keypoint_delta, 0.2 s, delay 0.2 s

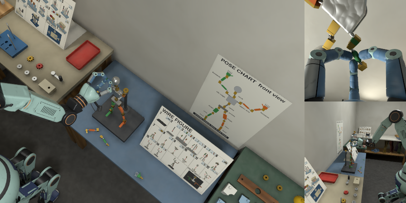R -96 1132 671, 65 -1 76, -74 18 64, 13, tips 0 -15 131, 15 8 132, -11 2 130. Base. Camera 2192, 8 89 44, 100 -9 0

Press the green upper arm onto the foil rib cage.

R496500495503500498496501503t500498500i498499500m499501500 B500500500
